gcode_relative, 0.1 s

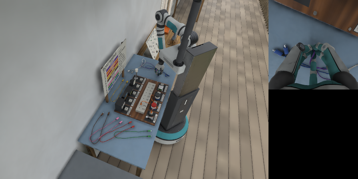R 284 66 845, -5 11 -99, 99 10 -4, 5, tips 0 -11 146, 11 -4 146, 7 8 145, -6 9 145, -11 -4 145. Base. Camera -788 1059 2196, 55 -35 -76, -49 -87 4

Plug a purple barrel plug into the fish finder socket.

G91 G1 X0.6 Y-1.0 Z0.0 A2.7 B1.3 C0.0 S0.0
